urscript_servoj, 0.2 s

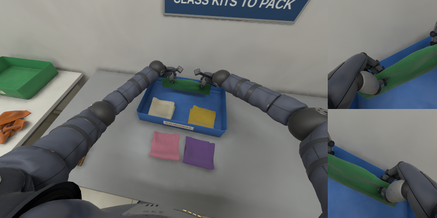R joints 72 23 -87 64 43 -42 68, 739 -98 107, 15 23 -96, 99 -7 14, 0, tips 15 46 122, 21 58 125, 4 56 124, -13 52 120, -27 55 109. L joints 56 11 -47 55 34 -49 31, 750 65 107, 11 -25 -96, -99 8 -13, 0, tips 16 -43 122, 21 -60 125, 4 -56 124, -13 -57 120, -28 -56 109. Torso joints 786. Base. Head 10 52. Camera 125 13 641, 60 11 -79, 17 -98 0
servoj([1.2588, 0.4062, -1.5255, 1.1196, 0.7523, -0.7301, 1.1837]) # right
rq_move(255) # right
set_thumb([0.015, 0.046, 0.122]) # right
set_index([0.021, 0.058, 0.125]) # right
set_middle([0.004, 0.056, 0.124]) # right
set_ring([-0.013, 0.052, 0.120]) # right
set_little([-0.027, 0.055, 0.109]) # right
servoj([0.9781, 0.1935, -0.8251, 0.9646, 0.6000, -0.8571, 0.5449]) # left
rq_move(255) # left
set_thumb([0.016, -0.043, 0.122]) # left
set_index([0.021, -0.060, 0.125]) # left
set_middle([0.004, -0.056, 0.124]) # left
set_ring([-0.013, -0.057, 0.120]) # left
set_little([-0.028, -0.056, 0.109]) # left
set_torso([0.786])
set_base([0.000, 0.000, 0.0000])
set_head([0.1754, 0.9092])

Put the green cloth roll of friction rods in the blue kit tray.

servoj([1.2433, 0.3793, -1.5233, 1.0555, 0.7886, -0.7027, 1.1433]) # right
set_thumb([0.018, 0.062, 0.114]) # right
set_index([0.020, 0.046, 0.120]) # right
set_middle([0.004, 0.052, 0.122]) # right
set_ring([-0.012, 0.051, 0.120]) # right
servoj([0.9841, 0.1697, -0.8228, 0.8934, 0.6234, -0.8274, 0.5103]) # left
set_thumb([0.018, -0.061, 0.114]) # left
set_index([0.020, -0.047, 0.120]) # left
set_middle([0.005, -0.052, 0.122]) # left
set_ring([-0.013, -0.058, 0.120]) # left
set_base([0.000, 0.000, 0.0003])
set_head([0.1768, 0.9088])
